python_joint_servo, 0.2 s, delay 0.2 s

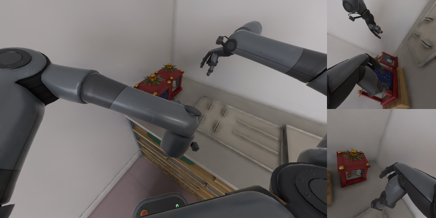R joints 68 89 -58 99 89 -57 42, 656 -354 234, 3 26 -97, 99 -13 0, 46, tips 17 3 124, 27 88 125, 6 44 75, -13 40 66. L joints 103 27 -86 121 -150 94 -99, 451 -109 144, 62 18 -76, -72 53 -46, 17, tips 17 -23 124, 25 -69 125, 6 -44 75, -13 -40 67. Torso joints 545. Base. Camera 129 -15 520, 68 -13 -72, -18 -98 0
right.servo_j([1.188, 1.548, -1.007, 1.725, 1.552, -0.990, 0.742])
right.gripper.move(0.046)
right.move_thumb(0.017, 0.003, 0.124)
right.move_index(0.027, 0.088, 0.125)
right.move_middle(0.006, 0.044, 0.075)
right.move_ring(-0.013, 0.040, 0.066)
left.servo_j([1.803, 0.475, -1.500, 2.107, -2.617, 1.648, -1.720])
left.gripper.move(0.017)
left.move_thumb(0.017, -0.023, 0.124)
left.move_index(0.025, -0.069, 0.125)
left.move_middle(0.006, -0.044, 0.075)
left.move_ring(-0.013, -0.040, 0.067)
torso.move(0.545)
base.move(0.000, 0.000, 0.000)

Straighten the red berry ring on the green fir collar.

finish()
